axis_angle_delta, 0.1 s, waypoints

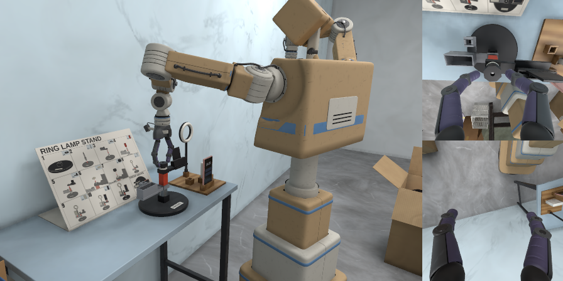R 352 -337 449, 1 0 -100, 0 100 0, 126, tips 0 -74 146, 0 74 147. L 366 401 185, 0 0 -100, 40 -92 0, 47, tips 0 32 146, 0 -32 147. Base. Camera -589 962 555, 74 -62 -25, -64 -77 3

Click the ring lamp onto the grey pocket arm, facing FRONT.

right position: 0.0 0.0 0.0; rotation: -0.26 0.96 -0.05 0.4
left position: 0.1 -0.2 1.4; rotation: 0.04 -0.07 -1.00 0.9; gripper: 4.2; thumb: 0.0 -0.5 0.0; index: 0.0 0.4 0.0
base: 0.0 0.0 0.0
